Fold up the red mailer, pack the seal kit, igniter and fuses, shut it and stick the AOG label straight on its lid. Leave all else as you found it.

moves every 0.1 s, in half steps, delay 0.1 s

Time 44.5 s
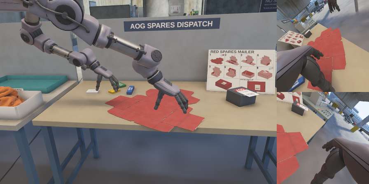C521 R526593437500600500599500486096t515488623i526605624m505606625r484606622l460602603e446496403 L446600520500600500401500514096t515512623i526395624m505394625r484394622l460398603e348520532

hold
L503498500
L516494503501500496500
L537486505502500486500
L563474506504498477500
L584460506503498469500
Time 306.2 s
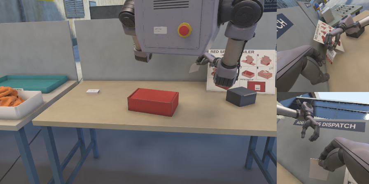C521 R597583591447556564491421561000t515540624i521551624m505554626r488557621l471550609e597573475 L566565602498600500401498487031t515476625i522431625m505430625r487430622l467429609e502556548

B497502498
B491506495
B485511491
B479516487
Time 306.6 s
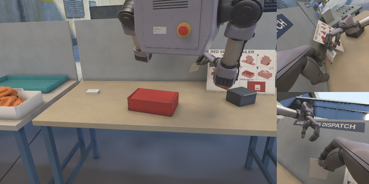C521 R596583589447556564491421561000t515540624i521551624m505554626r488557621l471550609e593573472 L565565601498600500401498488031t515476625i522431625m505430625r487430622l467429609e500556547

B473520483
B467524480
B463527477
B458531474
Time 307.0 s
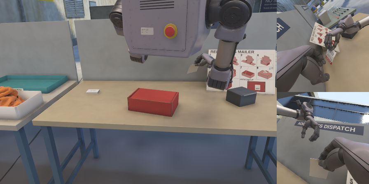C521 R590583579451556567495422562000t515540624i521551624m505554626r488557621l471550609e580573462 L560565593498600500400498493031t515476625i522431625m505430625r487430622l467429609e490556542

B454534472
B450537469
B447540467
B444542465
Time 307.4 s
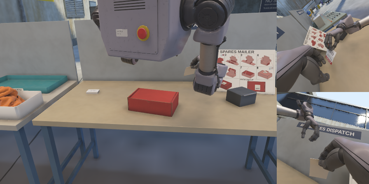C521 R578583564456556571500422562000t515540624i521551624m505554626r488557621l471550609e558573448 L549565580498600500400498501031t515476625i522431625m505430625r487430622l467429609e476556535

L497500500 B442543464
B442544464
B441545463
B441545463
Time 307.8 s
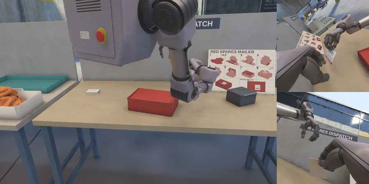C521 R562583546464556575506422562000t515540624i521551624m505554626r488557621l471550609e529573433 L535565565498600500401498512031t515476625i522431625m505430625r487430622l467429609e457556528

B441544463
B443543464
B444543465
B446541467
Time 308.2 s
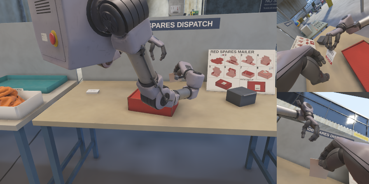C521 R544583531472556578513422561000t515540624i521551624m505554626r488557621l471550609e500573421 L519565552498600501403498522031t515476625i522431625m505430625r487430622l467429609e438556524

B449538468
B452536469
B457532473
B460529476
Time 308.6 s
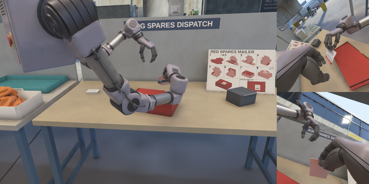C521 R527583519480556580519422559000t515540624i521551624m505554626r488557621l471550609e474573414 L505565543498600501405498531031t515476625i522431625m505430625r487430622l467429609e422556522

B465525479
B470522482
B477517485
B483513489
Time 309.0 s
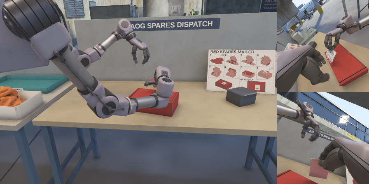C521 R515583512484556582522422558000t515540624i521551624m505554626r488557621l471550609e458573411 L494565537498600501407498537031t515476625i522431625m505430625r487430622l467429609e411556521

B489508493
B494504497
hold
hold
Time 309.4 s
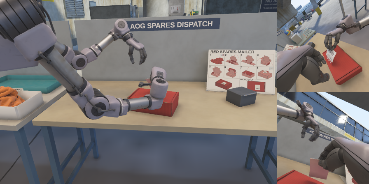C521 R512583510486556582523422557000t515540624i521551624m505554626r488557621l471550609e454573410 L491565536498600501408498538031t515476625i522431625m505430625r487430622l467429609e409556521

Rt502507497i499492496m500499500
hold
hold
hold
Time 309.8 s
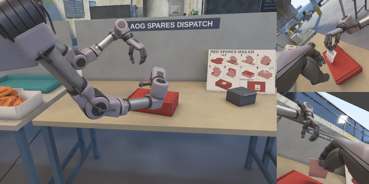C521 R513583510486556582523421558000t515540623i521550624m505554626r488557621l471550609e454573410 L492565536498600501408498538031t515476625i522431625m505430625r487430622l467429609e409556521

L536498491
L574496484
L595492478
L592492478500498500500
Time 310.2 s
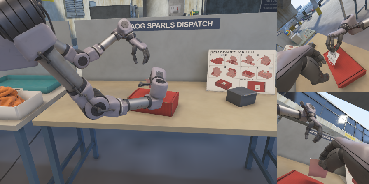C521 R512583510486556582523422558000t515540623i521550624m505554626r488557621l471550609e454573410 L499565534498600501408498538031t515476625i522431625m505430625r487430622l467429609e415553519

L582494481
L572496483
L552496489
L529498493
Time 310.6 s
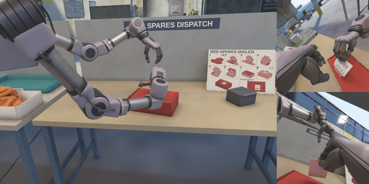C521 R513583510486556582523421557000t515540623i521550624m505554626r488557621l471550609e454573410 L517563530497600500407497538031t515476625i522431625m505430625r487430622l467429609e429541515

L511500499
hold
hold
hold
R500508503502508504500
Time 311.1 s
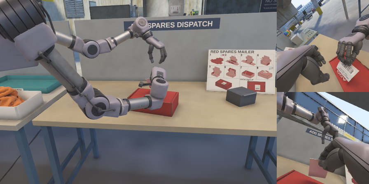C521 R513583510486556582523421558000t515540623i521550624m505554626r488557621l471550609e454573410 L520563530498600501407498537031t515476625i522431625m505430625r487430622l467429609e430540514

R502514504504516511500 L500500500
R499518504504520511500
R499516504504518508500
R500510503503512505500
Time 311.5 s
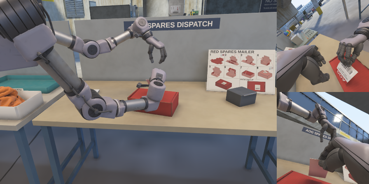C521 R513585511490554584532422554000t515540623i521550624m505554626r488557621l471550609e450574411 L520563530498600501407498537031t515476625i522431625m505430625r487430622l467429609e430540514

R500506503502506504500
hold
R500500500500502500500
hold
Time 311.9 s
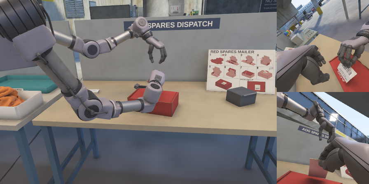C521 R513587512494552585538422550000t515540623i521550624m505554626r488557621l471550609e447575411 L520563530498600501407498537031t515476625i522431625m505430625r487430622l467429609e430540514

hold
R498518493 L500520497
R496534486500502500500 L498540493
R494544482 L495554490
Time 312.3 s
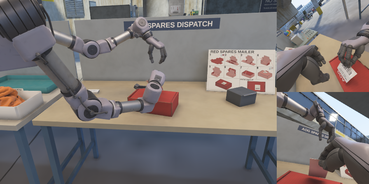C521 R513589511494552585538422550000t515540623i521550624m505554626r488557621l471550609e446575411 L520566529498600501407498537031t515476625i522431625m505430625r487430622l467429609e429542514

R493544481499502502500 L495552490
R494540482 L498550493
R494538482 L498550493501498498500
R495538485 L495548493
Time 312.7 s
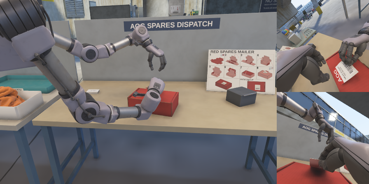C521 R512597507495552585539423550000t515540623i521550624m505554626r488557621l471550609e445577408 L519577528498600501407498537031t515476625i522431625m505430625r487430622l467429609e426547511

R493536489 L497540495
R497526495 L498528496
R500512497 L500514497
Rt503507498m500498499 L500506500
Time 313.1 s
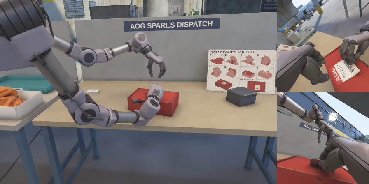C521 R511604505495552585539423550000t515540623i521550624m505554626r488557621l471550609e445577408 L519584526498600501407498537031t515476625i522431625m505430625r487430622l467429609e425550510

L500502500
hold
hold
L498532496
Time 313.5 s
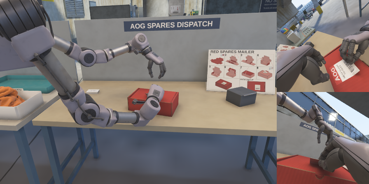C521 R511604505495552585539423550000t516540623i521550624m505554626r488557621l471550609e445577408 L519585526498600501407498537031t515476625i522431625m505430625r487430622l467429609e425550510

L495564490
L493580486
L493574489500502500500
L497558495
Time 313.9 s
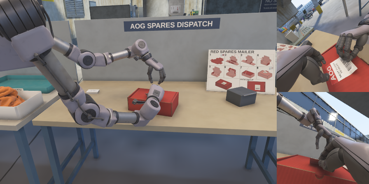C521 R511604505495553585539423550000t516540623i521550624m505554626r488557621l471550609e445577408 L518595525498600501407498537031t515476625i522431625m505430625r487430622l467429609e423553508

L500540497
L501526498
L500520500
L500514500
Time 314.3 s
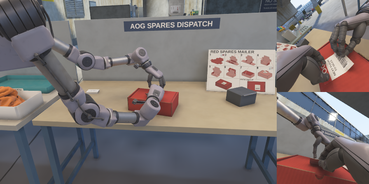C521 R511604505495553585539423550000t516540623i521550624m505554626r488557621l471550609e445577408 L518605524498600501407498537031t515476625i522431625m505430625r487430622l467429609e423554507

Rt501505499i500494498 L500512500
Rt500502500i500498500m500499500 L497512500
R500498503t500499500i500501500m500501500 L497516500i500499501
R500496503r500501500l500501500 Lt499499500i500498501
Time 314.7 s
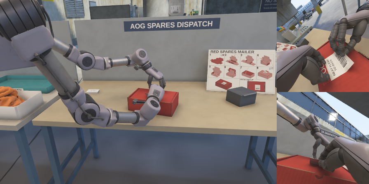C521 R511604505495552585539423550000t516540624i521551625m505554626r488557621l471550609e445577408 L518606524499600501407498537031t516477625i522431625m505431624r487430622l467429609e423554507

R502496504t500499500m500502500r500502500l500502500
R502496504t500499500i500501500m500502500 Lm500498502
R503494503t500496500i500503500m500504500r500504500l499504500 Li500496501m500497502
R502496501t500491500i501509500m500508500r499507500l499505500
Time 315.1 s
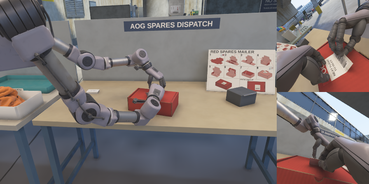C521 R511603506495553585539423550001t516539624i521552624m505556626r488559621l471552609e446576408 L518606524499600501407498537031t516478625i522432625m505431625r487430622l467429609e423553507

Rt500489501i501510501r499506501l498508500 Lt499497500i500495501
R500498500t499489500l498511500 Lt499497499
Rt499491501r500500501 Lm500496502
Ri500502500 Lt498497499i500495501
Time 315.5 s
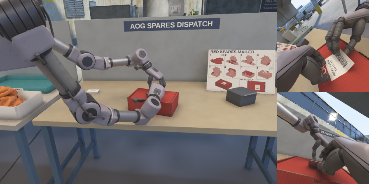C521 R512602506495553585539423550020t515527624i522562625m505563626r488565622l469562609e446576408 L518606524499600501407499537030t515477624i522432625m505431625r487430622l467429609e423554507

Ri500501500 Lt499499500i501494501
Rt500499500r500499500 Lt500501500m500495502
R497502497t500501500 Li501493501
R497502495t501502500 Lm500494502
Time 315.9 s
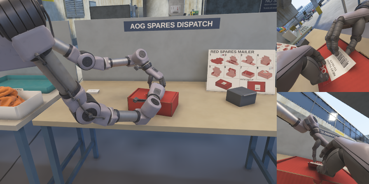C521 R512602506495553585539423550025t514524624i522563625m505563626r488564622l468565609e446576408 L518606524500600501407499538028t514475624i522432625m505432625r487430622l467429609e423554507

R495500488t501503500 Lt501502501i501492501
R491500482 Lm500494502
R489500472t502503499 Lt501502501
R486500464t503503499
